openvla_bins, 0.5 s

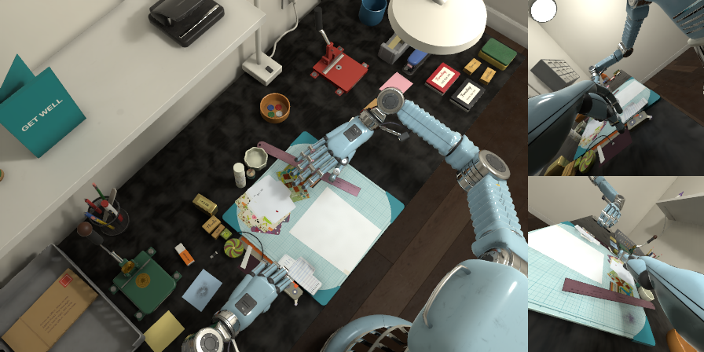R 191 -22 1281, -7 45 89, -81 49 -31, 53, tips 57 141 61, 29 204 87, 5 216 94, -19 206 88, -44 176 77. L 24 280 1110, 17 23 96, -66 75 -7, 26, tips 17 -68 126, 25 -111 128, 7 -110 128, -12 -111 122, -27 -114 106. Camera 1958, -1 -40 -92

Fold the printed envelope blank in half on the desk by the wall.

125 156 70 109 101 129 127 128 128 128 128 128 128 127 128 128 128 128 128 128 128 128 128 128 128 128 128 128 62 128 128 128 128 128 128 128 128 128 128 128 128 128 128 128
